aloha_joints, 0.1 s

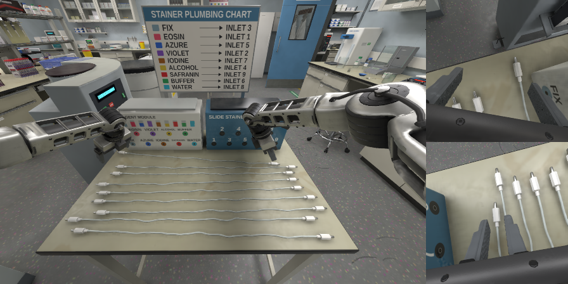R joints 97 14 -126 58 -88 85 -48, 568 -241 60, 0 -50 -87, -100 -1 0, 23. L joints 83 44 -97 67 -120 76 -88, 593 412 56, 24 44 -87, 88 -48 0, 100. Torso joints 426. Base. Head 0 37. Camera 127 0 463, 80 0 -60, 0 -100 0
[1.455, 0.763, -1.693, 1.163, -2.101, 1.335, -1.543, 0.91, 1.691, 0.242, -2.204, 1.005, -1.532, 1.477, -0.843, 0.21, 0.426, 0.000, 0.000, 0.000, -0.001, 0.649]

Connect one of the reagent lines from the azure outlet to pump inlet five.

[1.447, 0.752, -1.694, 1.138, -2.101, 1.321, -1.551, 0.91, 1.644, 0.246, -2.152, 0.964, -1.580, 1.497, -0.846, 0.21, 0.426, 0.000, 0.000, 0.000, 0.000, 0.649]
